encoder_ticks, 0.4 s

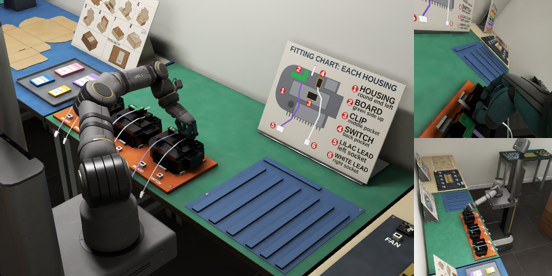R joints -66 75 -60 57 22 87 115, 496 223 78, 5 -4 -100, -1 -100 4, 3, tips 15 27 91, 15 48 92, 6 38 53. Torso joints 550. Base. Camera -512 -936 1079, 57 61 -55, 73 -69 -1
1301,2896,1364,2701,2293,3034,3351,3,15,27,91,15,48,92,6,38,53,550,0,0,2048

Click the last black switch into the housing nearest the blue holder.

1300,2893,1363,2699,2291,3038,3351,0,16,34,87,17,40,87,6,38,53,550,0,0,2048
